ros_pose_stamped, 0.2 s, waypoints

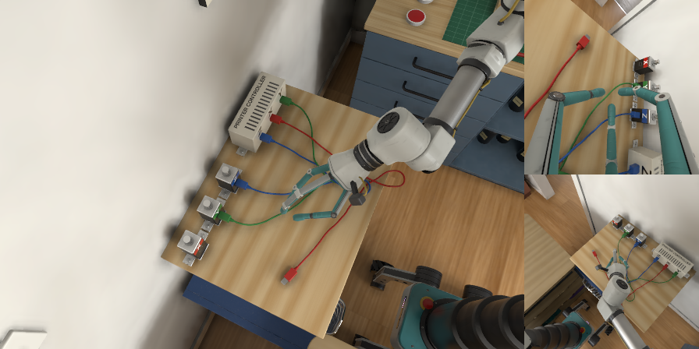R 557 -26 69, 54 54 -65, 84 -34 41, 28, tips 0 -21 199, 18 10 200, -17 10 199. Camera 453 226 931, 21 -33 -92, -92 -39 -7
pose: {position: {x: 0.5570, y: -0.0259, z: 0.0689}, orientation: {x: -0.706, y: -0.572, z: -0.415, w: 0.045}}
gripper: {position: 0.0279}
thumb: {thumb_x: 0.0000, thumb_y: -0.0207, thumb_z: 0.1995}
index: {index_x: 0.0177, index_y: 0.0103, index_z: 0.1995}
middle: {middle_x: -0.0173, middle_y: 0.0099, middle_z: 0.1994}

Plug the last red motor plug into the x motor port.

pose: {position: {x: 0.5210, y: 0.0289, z: 0.0631}, orientation: {x: -0.651, y: -0.646, z: -0.388, w: 0.091}}
gripper: {position: 0.0287}
thumb: {thumb_x: 0.0000, thumb_y: -0.0208, thumb_z: 0.1995}
index: {index_x: 0.0180, index_y: 0.0104, index_z: 0.1996}
middle: {middle_x: -0.0182, middle_y: 0.0105, middle_z: 0.1995}
